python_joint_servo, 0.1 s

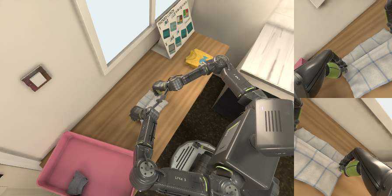R joints 89 33 -91 100 53 -75 72, 558 -95 50, 0 0 -100, 100 1 0, 0, tips 16 40 125, 20 52 126, 7 49 126, -13 47 122, -28 49 109. L joints 109 29 -118 100 65 -57 82, 558 102 50, -1 -2 -100, -100 0 1, 0, tips 16 -41 125, 22 -52 126, 5 -48 126, -12 -47 122, -28 -49 110. Torso joints 285. Base. Camera 275 387 980, 30 -39 -87, -80 -60 -1
right.servo_j([1.549, 0.567, -1.594, 1.740, 0.931, -1.302, 1.261])
right.gripper.move(0.000)
right.move_thumb(0.016, 0.040, 0.125)
right.move_index(0.020, 0.052, 0.126)
right.move_middle(0.007, 0.049, 0.126)
right.move_ring(-0.013, 0.047, 0.122)
right.move_little(-0.028, 0.049, 0.109)
left.servo_j([1.898, 0.514, -2.061, 1.744, 1.128, -1.003, 1.439])
left.gripper.move(0.000)
left.move_thumb(0.016, -0.041, 0.125)
left.move_index(0.022, -0.052, 0.126)
left.move_middle(0.005, -0.048, 0.126)
left.move_ring(-0.012, -0.047, 0.122)
left.move_little(-0.028, -0.049, 0.110)
torso.move(0.285)
base.move(0.000, 0.000, 0.000)

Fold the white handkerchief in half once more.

right.servo_j([1.586, 0.608, -1.565, 1.835, 0.974, -1.348, 1.252])
right.move_thumb(0.019, 0.070, 0.111)
right.move_index(0.019, 0.036, 0.118)
right.move_middle(0.005, 0.039, 0.121)
left.servo_j([1.955, 0.560, -2.038, 1.839, 1.159, -1.043, 1.428])
left.move_thumb(0.019, -0.070, 0.111)
left.move_index(0.019, -0.032, 0.117)
left.move_middle(0.005, -0.040, 0.121)
